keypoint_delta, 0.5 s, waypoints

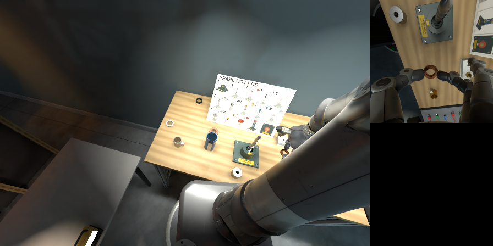R 454 626 280, 2 100 1, 47 -1 88, 27, tips 0 -28 158, 30 95 176, 0 22 160, -30 98 175. Base. Head 4 55. Camera 1606, 0 82 58, 100 0 0

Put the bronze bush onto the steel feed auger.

R405449567492500522500501477t500504498i500500500m500493496r500500500 B500500500
